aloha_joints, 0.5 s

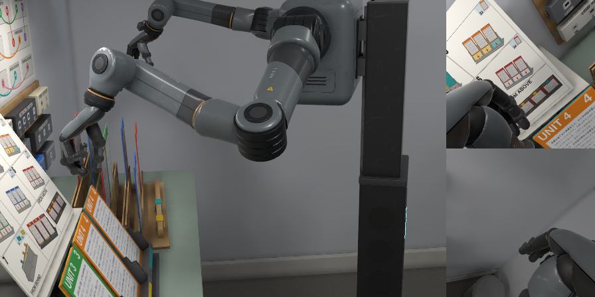R joints 58 61 -34 61 -128 71 -149, 723 -394 357, 0 0 -100, 91 -42 0, 96, tips 17 -13 122, 29 106 123, 6 107 125, -18 107 121. L joints -2 61 3 122 43 -91 41, 479 434 282, -22 4 -98, -92 -35 19, 14, tips 17 -32 124, 25 -62 125, 6 -62 124, -13 -41 66. Torso joints 766. Base. Camera -176 1572 689, 29 -92 -28, -96 -29 -4
[-0.037, 1.071, 0.057, 2.134, 0.748, -1.588, 0.724, 0.14, 0.017, -0.032, 0.124, 0.025, -0.062, 0.125, 0.006, -0.062, 0.124, -0.013, -0.041, 0.066, 1.008, 1.065, -0.598, 1.072, -2.226, 1.242, -2.594, 1.00, 0.017, -0.013, 0.122, 0.029, 0.106, 0.123, 0.006, 0.107, 0.125, -0.018, 0.107, 0.121, 0.766, 0.000, 0.000, 0.000]

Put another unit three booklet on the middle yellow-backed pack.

[0.256, 0.980, -0.289, 2.198, 0.572, -1.709, 0.994, 0.15, 0.017, -0.032, 0.124, 0.025, -0.062, 0.125, 0.006, -0.062, 0.124, -0.013, -0.041, 0.067, 1.008, 1.065, -0.597, 1.071, -2.225, 1.242, -2.594, 1.00, 0.017, -0.013, 0.122, 0.029, 0.106, 0.124, 0.006, 0.107, 0.125, -0.018, 0.107, 0.121, 0.766, 0.000, 0.000, 0.000]
